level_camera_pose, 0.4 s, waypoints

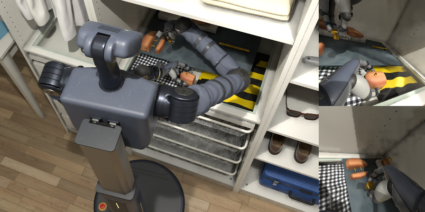R 1 1351 1142, 0 100 1, -37 -1 93, 19, tips 15 31 124, 23 65 125, 6 64 125, -10 43 56, -22 42 51. L 69 1445 990, 77 56 -31, -37 0 -93, 46, tips 16 -16 124, 24 -77 125, 7 -78 125, -10 -43 56, -22 -42 51. Base. Camera 2424, -3 86 50, 100 4 0
R500838535500600501463499593019t500500500i500500500m500500500r500500500l500500500 L517861497577556469463500407046t500500500i500500500m500500500r500500500l500500500 B500500500

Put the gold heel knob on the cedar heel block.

R503838530500600500463500593004t502519494i499491497m500489496r500499500l501500500 L517862497577556469463500407031t503462488i498520495m499520494r500501500l501500500
